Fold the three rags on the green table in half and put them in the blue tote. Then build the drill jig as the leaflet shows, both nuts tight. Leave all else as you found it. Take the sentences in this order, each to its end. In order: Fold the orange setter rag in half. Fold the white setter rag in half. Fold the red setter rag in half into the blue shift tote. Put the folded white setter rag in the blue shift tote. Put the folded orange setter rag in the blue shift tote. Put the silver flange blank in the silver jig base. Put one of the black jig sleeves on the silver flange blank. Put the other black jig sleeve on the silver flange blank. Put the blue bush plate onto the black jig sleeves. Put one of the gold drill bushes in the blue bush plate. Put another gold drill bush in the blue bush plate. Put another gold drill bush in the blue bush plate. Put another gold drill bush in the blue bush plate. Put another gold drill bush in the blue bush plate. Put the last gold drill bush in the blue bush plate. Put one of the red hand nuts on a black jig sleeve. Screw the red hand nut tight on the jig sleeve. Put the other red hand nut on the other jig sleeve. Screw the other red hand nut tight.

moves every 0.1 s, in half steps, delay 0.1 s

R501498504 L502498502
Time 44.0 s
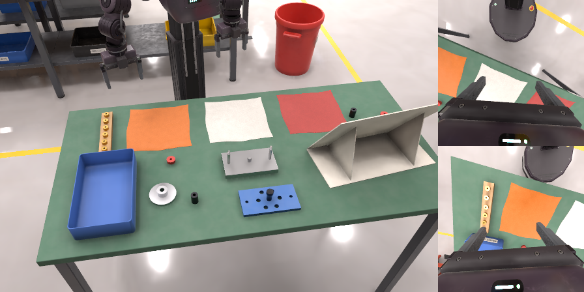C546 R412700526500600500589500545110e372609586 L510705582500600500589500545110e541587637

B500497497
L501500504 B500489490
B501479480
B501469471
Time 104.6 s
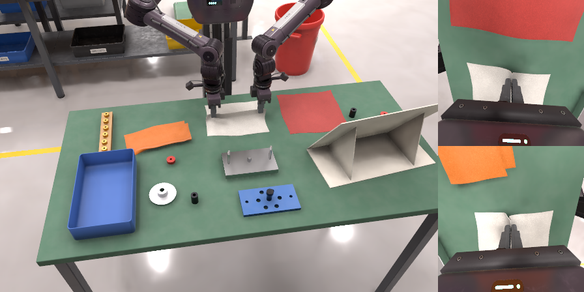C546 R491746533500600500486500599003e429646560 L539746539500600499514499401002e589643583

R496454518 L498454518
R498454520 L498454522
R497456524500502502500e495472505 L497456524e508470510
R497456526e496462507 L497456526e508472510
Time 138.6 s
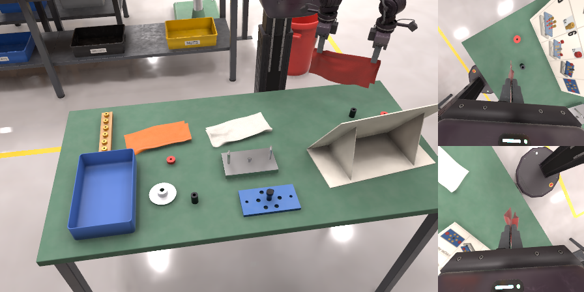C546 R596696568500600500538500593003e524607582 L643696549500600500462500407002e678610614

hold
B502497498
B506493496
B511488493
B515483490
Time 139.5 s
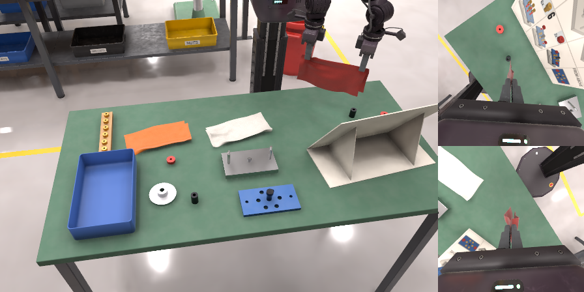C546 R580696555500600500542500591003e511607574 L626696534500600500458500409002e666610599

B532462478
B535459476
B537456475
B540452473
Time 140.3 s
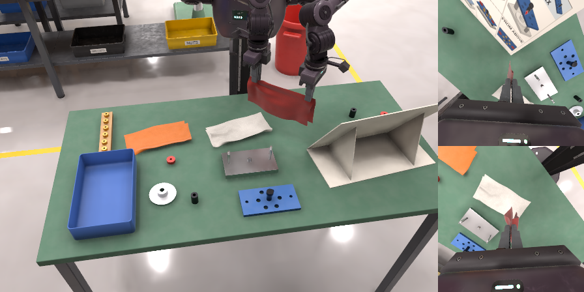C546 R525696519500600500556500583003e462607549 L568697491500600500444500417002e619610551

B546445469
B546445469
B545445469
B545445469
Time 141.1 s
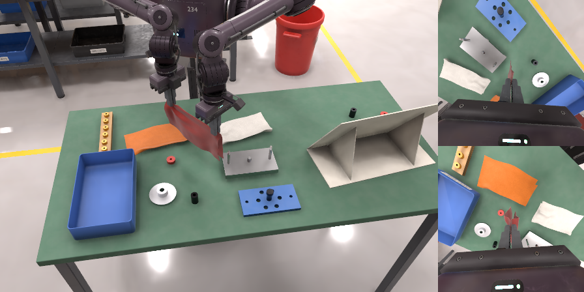C546 R453696488500600500570500571003e396607530 L489697453500600500430500429002e551610502

B537456475
B534459477
B531463479
B528467481
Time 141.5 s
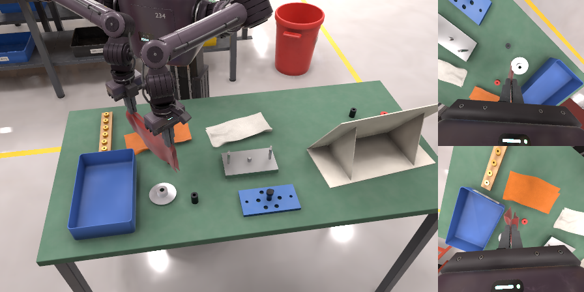C546 R423696480500600500575500566003e368607525 L456697442500600500424500434002e521610486

B525471483
B522475485
B518479488
B514484491
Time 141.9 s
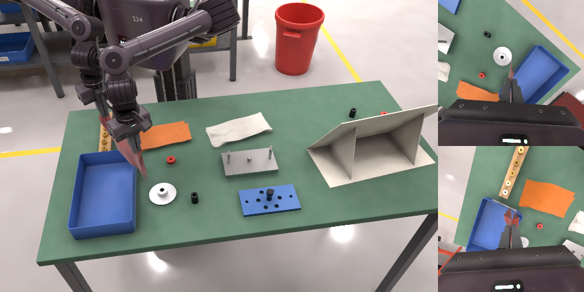C546 R402696476500600500579500562003e349607524 L434696436500600500421500438002e499610476

B509489494
B505494497
hold
hold
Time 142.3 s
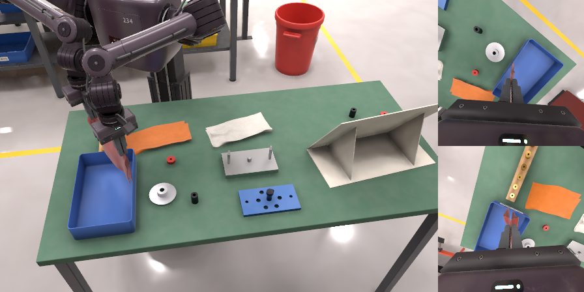C546 R395696475500600500580500560003e341607523 L426696434500600500420500440002e490610472

hold
hold
hold
hold
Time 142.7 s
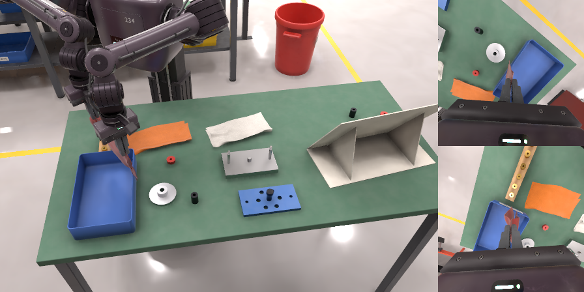C546 R397696474500600500580500561003e342607523 L427696434500600500420500440002e490610472

hold
hold
hold
hold
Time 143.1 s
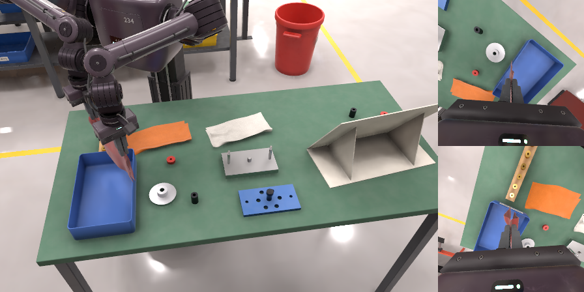C546 R396696475500600500580500560003e342607523 L427696434500600500420500440002e490610472

hold
hold
hold
hold
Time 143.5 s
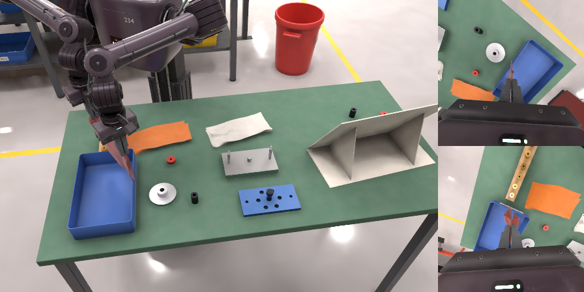C546 R396696474500600500580500561003e342607523 L427696434500600500420500440002e490610472

L499498504
hold
hold
hold
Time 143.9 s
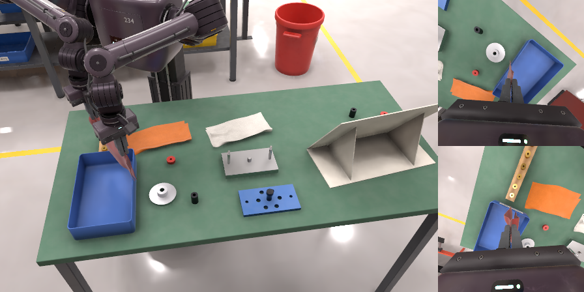C546 R396696474500600500580500561003e342607523 L427696434500600500420500440002e490610472

hold
hold
hold
hold
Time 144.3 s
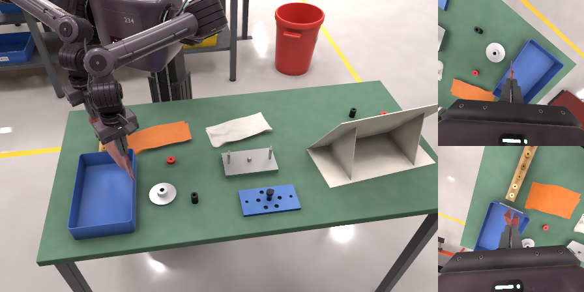C546 R396696474500600500580500561003e342607523 L427696434500600500420500440002e490610472

hold
hold
hold
hold
hold
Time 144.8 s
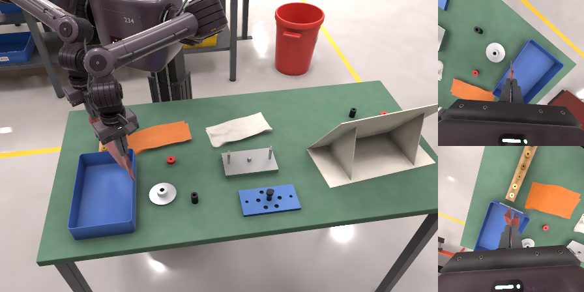C546 R396696474500600500580500561003e342607523 L427696434500600500420500440002e490610472

hold
R504500501500504500500 L498498498498504500500
R508500500500508500500 L498498491498508500500
R513500497500512500500 L497500485498512498500
R519500496500514500500 L498500479496514497500
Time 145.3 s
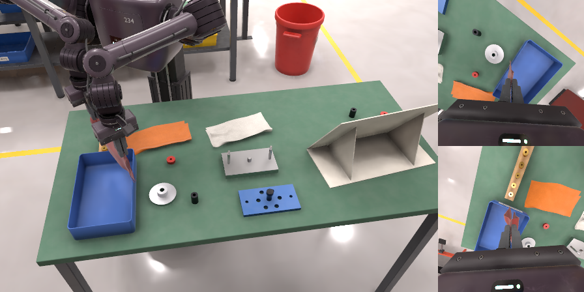C546 R398696474500600500582500557003e342608522 L427696433500600499418500443002e490610472

R526500493500518500500 L495500474495518497500
R529500490500524500500e531500486 L494500470495522497500
R531502488500526500500e539492490 L494502470493524496500
R533504488500524500500e537498487 L494502470493526496500
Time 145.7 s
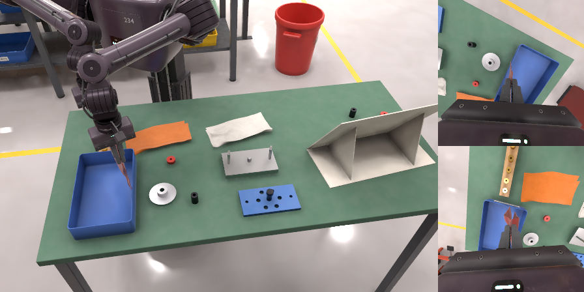C546 R404697471500600500590500544003e347608520 L426697426502600496410500456002e485609471

R533504488498524500500 L492502472492526498500
R531506486498524500500 L492504472492524498500
R532510484500524500500 L490508471492524498500
R532514484500522500500 L491514474492522498500e484522487
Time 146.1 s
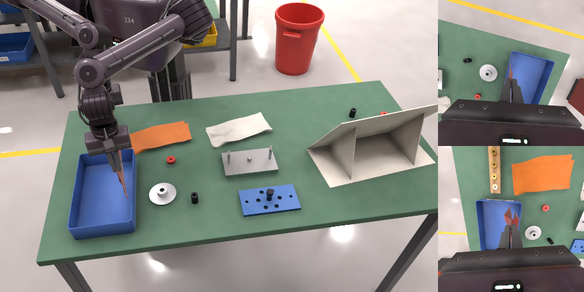C546 R411698468500600500597500526003e355609516 L424698419503599490403500474002e481609471

R525522487500518500500 L492524480494518499500e491528484
R516532491500514500500 L494532489496514499500e493530482
R505538497 L495536497e496534481
R497542504 L495542503e495534483
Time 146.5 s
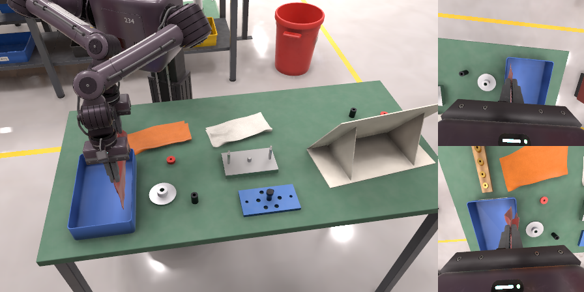C546 R416704464500600500599500514003e361614512 L423704414502599486401500486002e479614468

R493542505 L493542503
R493542505 L493542503
R491542502 L491540502e489532485
R487540502 L487540502e487540483
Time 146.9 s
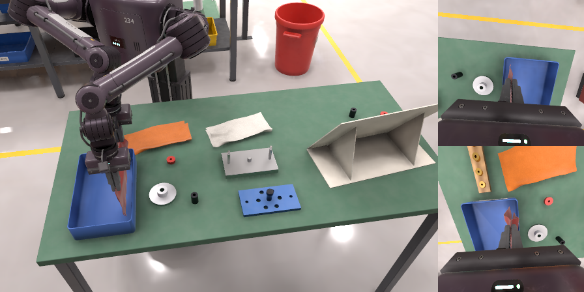C546 R415714464500600500599500514003e360619510 L422714414502599486401500486002e479620465

R480536500 L482536500
R471532500 L473532501
R465528501 L465526499
R464526499 L463526501
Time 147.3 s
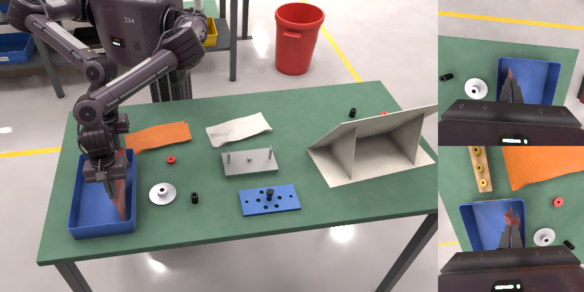C546 R410722464500600500599500514003e358623508 L417722413502599486401500486002e475626462

R467528499 L467526499
R469528500 L470528498
R469530500 L472530498
R469530500 L469530500
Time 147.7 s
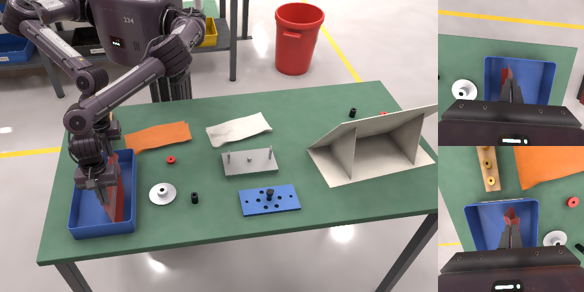C546 R403729463500600500599500514003e353627508 L410729413502599486401500486002e467631462

R468530497 L469530500
R467530499 L469528500
R469530500 L469530500e461542502
R469530500 L469530500e460544504
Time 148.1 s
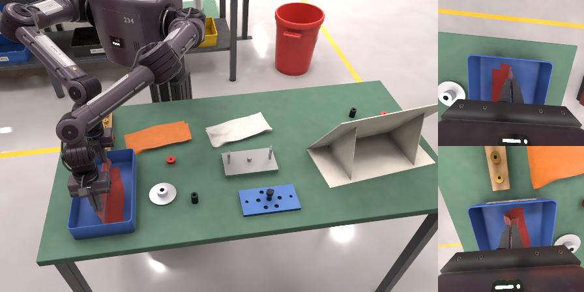C546 R396736462500600500599500514003e350630508 L403736412502599486401500486002e459637462

R470530498 L471530500
R470530498 L470528498
R469530500 L469528500
R469528500 L471528500
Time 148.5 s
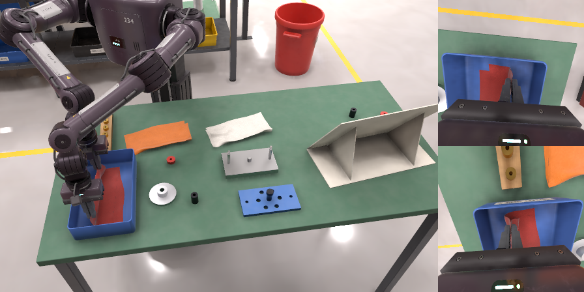C546 R390743461500600500599500514003e347634508 L396743411502599487401500486002e451644463

R474524499 L476526499
R478520500 L480520500
R484514501 L485512501
R489510502 L491508502e476530516
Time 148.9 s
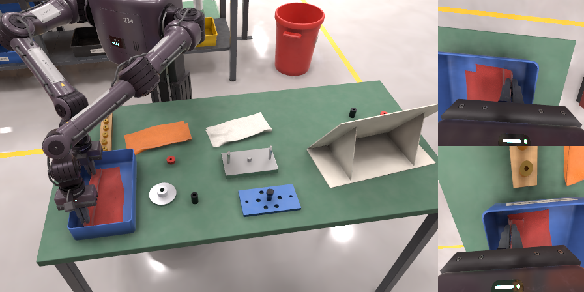C546 R384749460500600500599500514003e344638508 L391749410502599486401500486002e442651466

R495506503 L497504504
hold
hold
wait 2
R502498502
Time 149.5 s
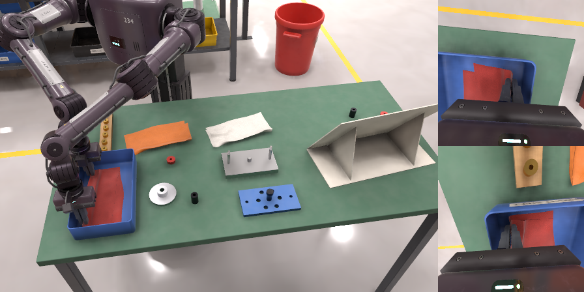C546 R383750460500600500599500514003e343639509 L390750410502599486401500486002e440654467

L505498505
hold
hold
L504498503
hold
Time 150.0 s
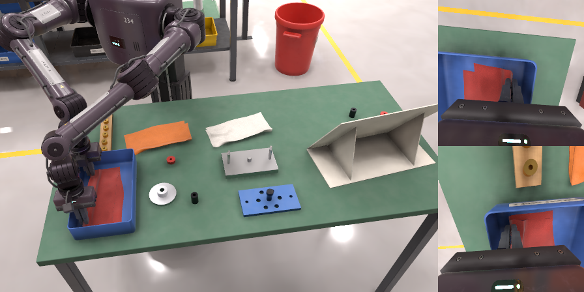C546 R383750460500600500599500514003e344639509 L390750410502599486401500486002e441653467

R502500502500500500512 L503500505500500500512
hold
hold
R500498502
hold
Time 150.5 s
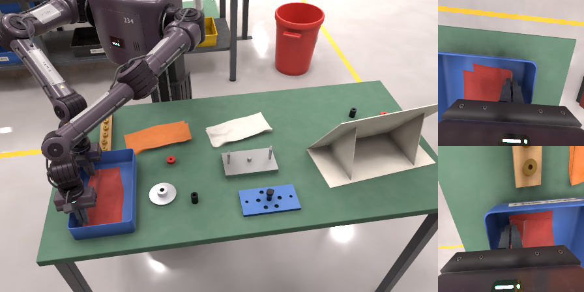C546 R383750460500600500599500514003e344639508 L390750410502599486401500486006e441654467

hold
L503496505
hold
R502496502 L503494505
